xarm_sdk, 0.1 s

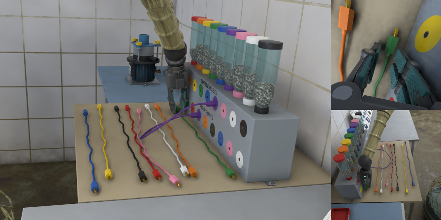R 876 28 25, 13 5 -99, 99 -10 13, 29. Base. Camera 327 -1335 503, 32 89 -32, 94 -32 5
arm.set_servo_cartesian([875.6, 27.6, 24.7, 172.6, -3.4, 84.8])
arm.set_gripper_position(218)
base.move(0.0, 0.0, 0.0)

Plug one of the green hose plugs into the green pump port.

arm.set_servo_cartesian([869.9, 28.4, 22.2, 176.0, -3.4, 84.5])
